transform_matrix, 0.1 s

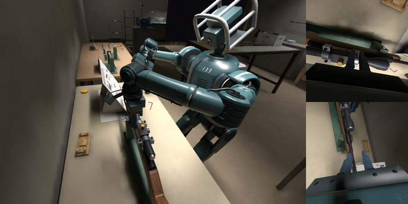R 448 -64 297, 51 51 -69, 81 -2 59, 30. L 523 185 231, 0 -1 -100, -1 -100 1, 13. Base. Camera 622 625 629, -31 -77 -55, -94 33 7
right matrix: -0.291 0.807 0.514 0.448 0.858 -0.018 0.514 -0.064 0.424 0.590 -0.687 0.297; gripper: 0.030
left matrix: 1.000 -0.007 0.000 0.523 -0.007 -1.000 -0.008 0.185 0.000 0.008 -1.000 0.231; gripper: 0.013
base: 0.000 0.000 0.000

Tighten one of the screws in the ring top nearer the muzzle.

left matrix: 1.000 -0.007 -0.001 0.523 -0.007 -1.000 -0.007 0.185 -0.001 0.007 -1.000 0.229
